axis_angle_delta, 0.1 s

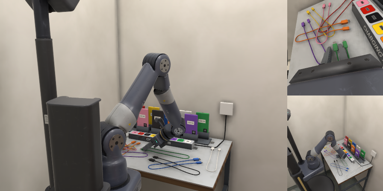R 428 -52 21, 15 75 -64, 98 -20 -1, 24. Base. Camera -804 -391 590, 94 27 -22, 27 -96 -1

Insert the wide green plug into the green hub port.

position: 0.1 0.6 -0.5; rotation: -0.23 -0.62 -0.74 0.1
base: 0.0 0.0 0.0
